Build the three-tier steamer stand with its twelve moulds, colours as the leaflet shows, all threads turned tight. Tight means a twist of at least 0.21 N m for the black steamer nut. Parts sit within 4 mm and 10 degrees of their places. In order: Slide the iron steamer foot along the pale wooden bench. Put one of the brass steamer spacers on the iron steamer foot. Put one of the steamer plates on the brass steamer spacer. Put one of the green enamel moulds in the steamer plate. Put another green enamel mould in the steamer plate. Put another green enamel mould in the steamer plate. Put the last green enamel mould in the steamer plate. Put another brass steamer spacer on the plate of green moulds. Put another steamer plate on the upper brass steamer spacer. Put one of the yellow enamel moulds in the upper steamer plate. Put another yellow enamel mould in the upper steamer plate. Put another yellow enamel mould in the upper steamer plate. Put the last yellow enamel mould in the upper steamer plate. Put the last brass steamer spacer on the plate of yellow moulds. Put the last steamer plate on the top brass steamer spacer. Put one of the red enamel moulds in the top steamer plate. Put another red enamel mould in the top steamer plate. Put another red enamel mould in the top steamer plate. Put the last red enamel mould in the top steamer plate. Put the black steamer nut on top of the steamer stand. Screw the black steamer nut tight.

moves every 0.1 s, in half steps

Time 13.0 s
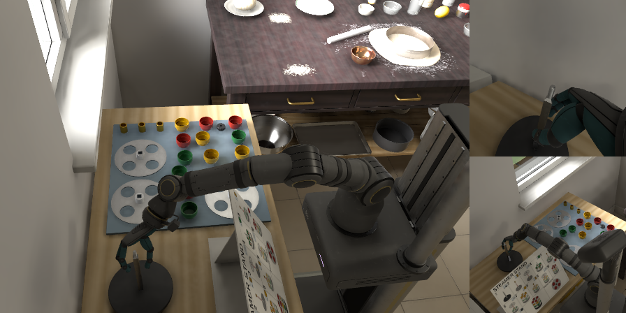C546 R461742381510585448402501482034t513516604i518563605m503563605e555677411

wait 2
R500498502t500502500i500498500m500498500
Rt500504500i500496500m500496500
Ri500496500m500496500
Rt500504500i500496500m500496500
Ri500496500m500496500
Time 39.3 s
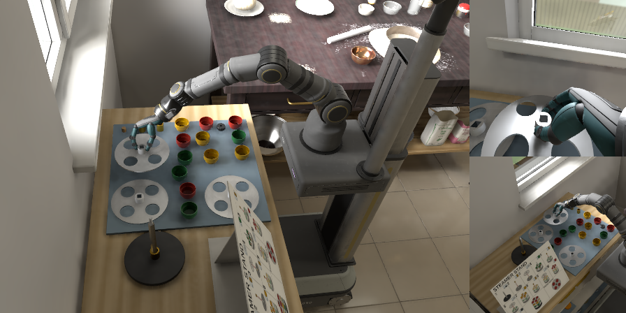C546 R449747489492580441401500514022t512522604i517557605m503557605e544672504

R552422375502476500500
R552426373502472500500
R552428371502470498500
R552428371502468498500
R552428371502468498500e541474459
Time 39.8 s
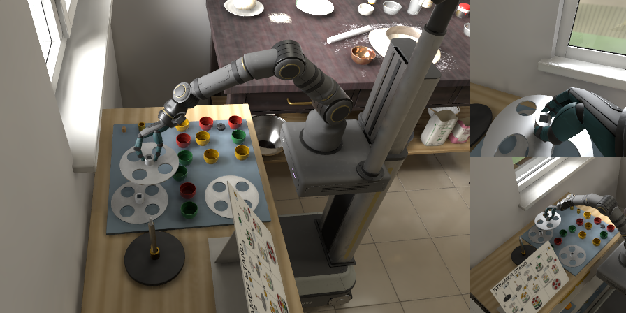C546 R458734465503581442400501496022t512522604i517557605m503557605e553663497

R552428371502470500500
R552428371502472500500
R552432375500474500500
R549434383500476500500
R545442395500480498500
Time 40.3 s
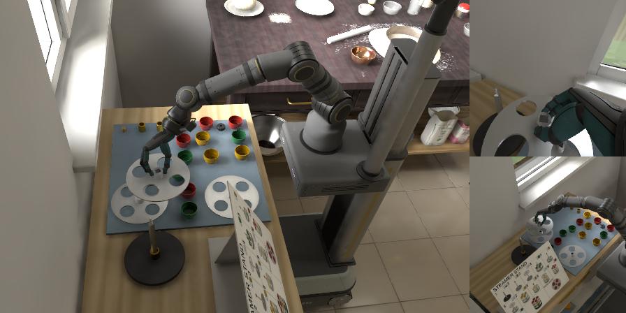C546 R468721441513582444402501479022t512522604i517557605m503557605e560659491

R539448408500484500500
R533458424500488500500
R527468438500492500500
R517478460500494500500
hold
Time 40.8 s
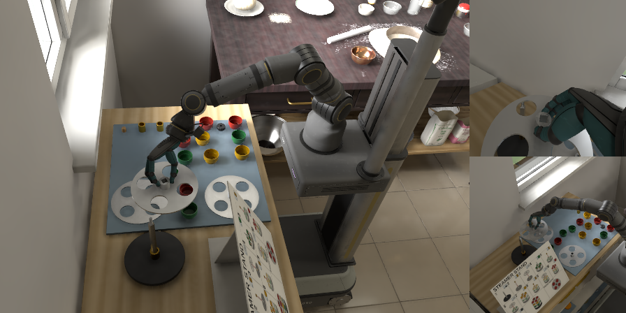C546 R474714427517582446404501472022t512522604i517557605m503557605e563658487

hold
hold
hold
hold
hold
hold
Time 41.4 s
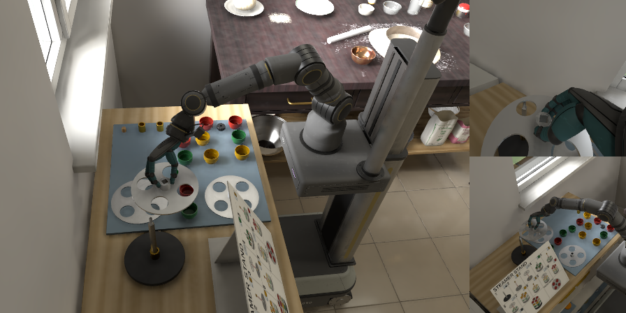C546 R474714427517582446404501471022t512522604i517557605m503557605e563659487

R500498504
hold
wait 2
R494498484
R488500466
R483500450
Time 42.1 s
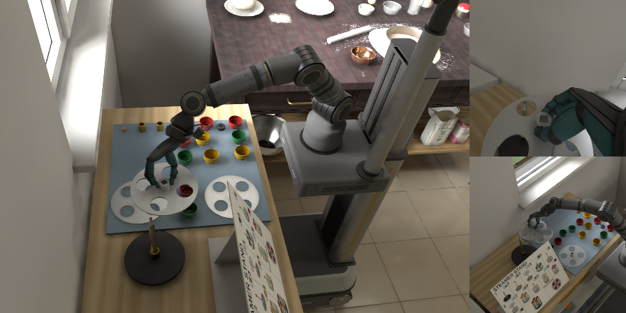C546 R474714425517582446404501471022t512522604i517557605m503557605e562659486

R481502442
R481500444498500502500
R483500446
R483500450
R485500454
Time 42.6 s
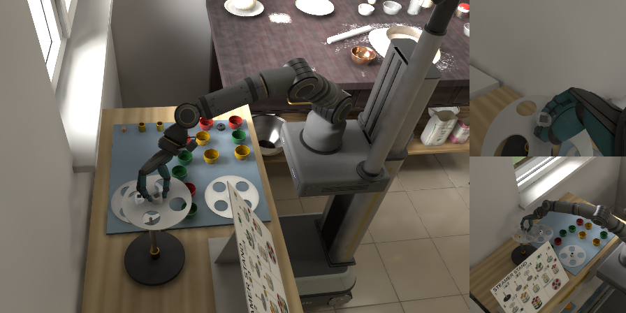C546 R470715414517582445404501471022t512522604i517557605m503557605e558666480

R487500458m500497500
R490500464
R490500470
R492502474
R494506482
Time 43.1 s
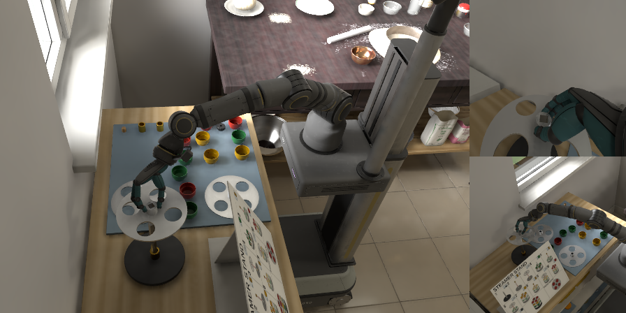C546 R468715407517582445404500471023t512522604i517557605m503557606e555672477

R496510490
R498516496
R498520500
R500524502
R500526502
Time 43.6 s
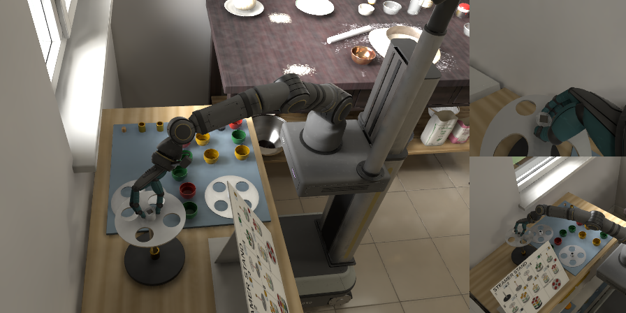C546 R467719405517582445404500471023t512522604i517557605m503557606e554674476

R500528504
R500528504
R500526504
R500528502
R500534502e500510494
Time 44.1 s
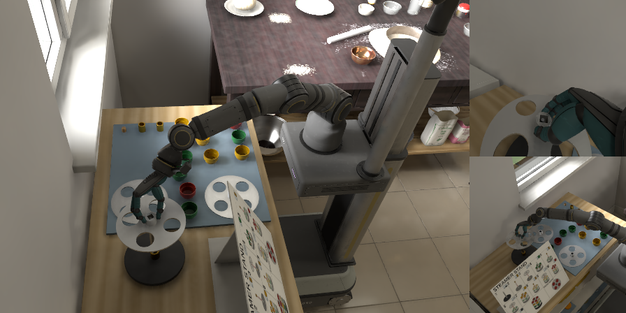C546 R467725406517582445404500471022t512522604i517557605m503557606e553675476

R500542502
R502556502
R502570502
R500590504
R500606504
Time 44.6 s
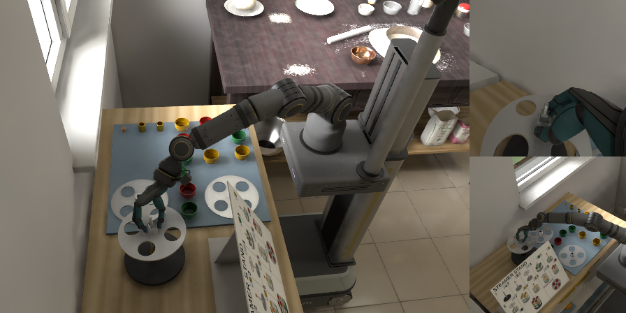C546 R467736405517582445404500471022t512522604i517557605m503557606e552678475

R500610504
R502598504
R502576504
R502554502m500496498
R500534502
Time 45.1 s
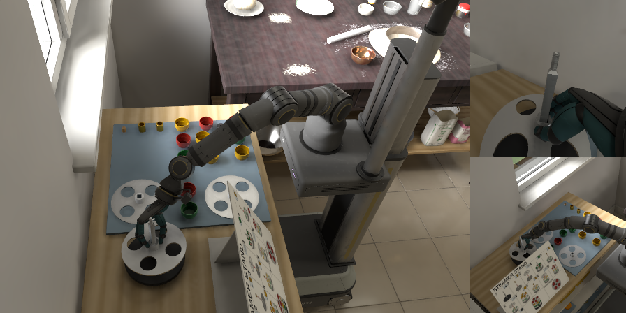C546 R467753405517582445404500471022t512522604i517557605m503557606e548685475

R500520502
R500512502
R500508504
hold
hold
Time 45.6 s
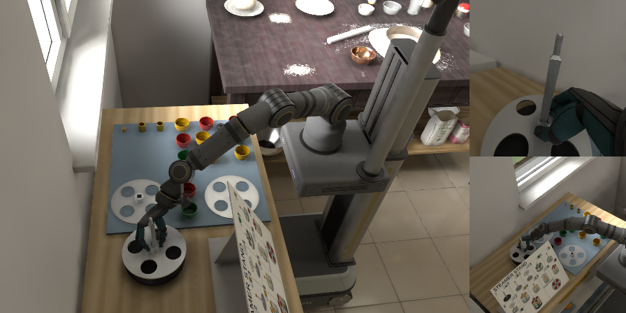C546 R467757406517582445404500471022t512522604i517557605m503557605e547687475

hold
R502500502t501509498i500493498m500497499
Rt500503500i500498500m500499500
R502498502t500499500i500501500m500501500
R500492504t500499500i500501500m500501500
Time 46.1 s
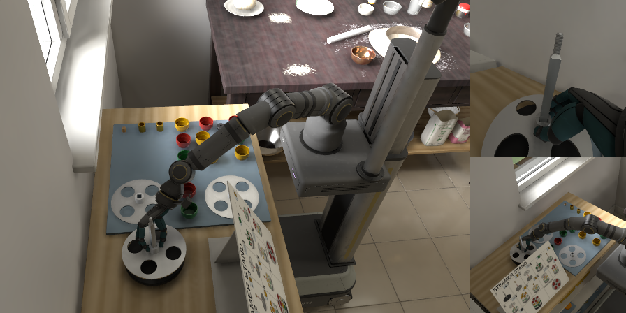C546 R467757406516582445404500471024t512521604i518558606m503558605e547687475

R496478514t500498500i500502500m500502500
R492460530t500497500i500502500m500502500
R493444556502500502500t500494500i500506500m500505500
R495440580504498502500t500489500i500511499m500510500e512436534
R503452606506494504500t500485500i500514500m500515500e515426548
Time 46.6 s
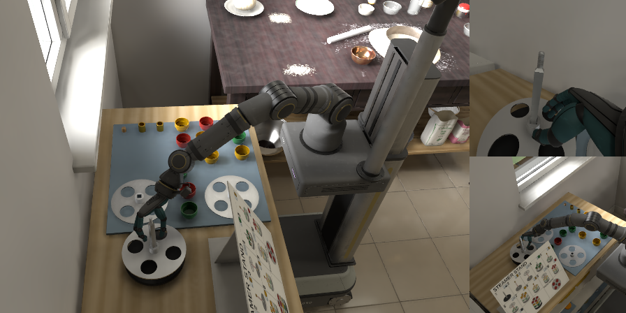C546 R467752410516582445404500471033t512517604i518563606m503562605e548681479

R512470626510492504500t500486500i500513500m501514500
R518484642512490506500
R522492648514488506500
R522496650516486506500
R522498648518484506500
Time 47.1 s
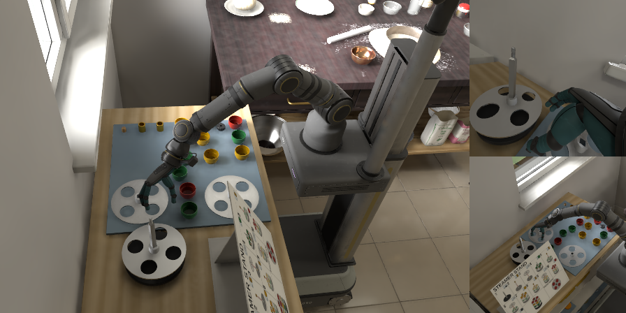C546 R469747434516586452406498466063t512502604i518578606m504577605e550668490

R522498648520484506500
R524498648520484506500
R524498650520486506500
R524498650518486506500e519472542
R522498650518486506500
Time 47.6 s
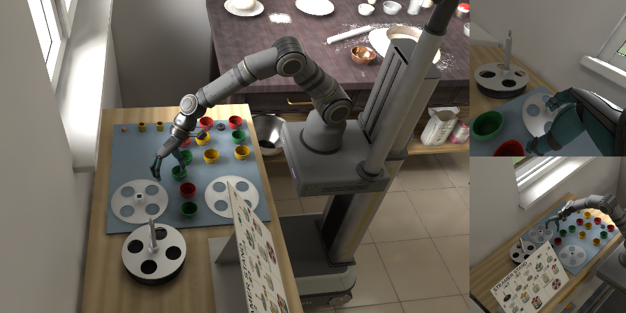C546 R474747465516593466410499457064t512501604i518578606m504578605e554661500

R522498648516486506500
R522500642516488506500
R520502634512490504500
R517510618510492504500
R515518602508494502500
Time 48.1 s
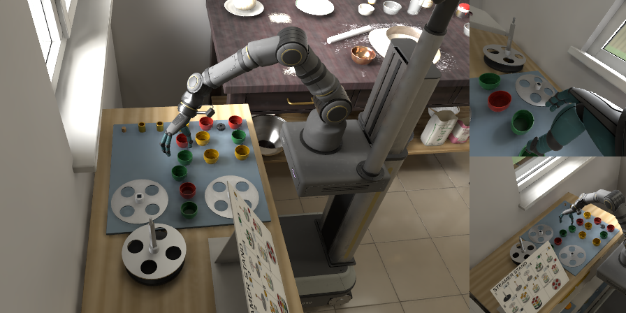C546 R478747492514596476413500450064t512501604i518578606m504578605e556658508

R513530572
R509538546
R506532522
R502520510
hold
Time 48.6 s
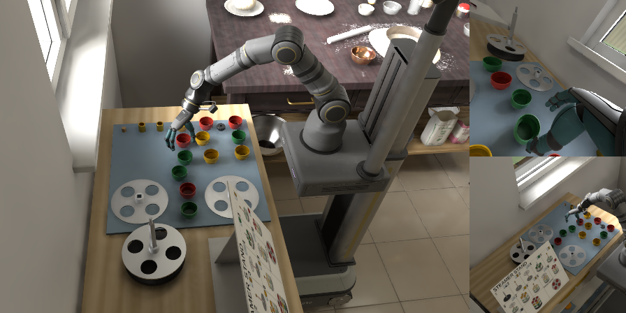C546 R480752501514597478414501448064t512501604i518578606m504578605e554660512

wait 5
R500500498
hold
hold
hold
hold
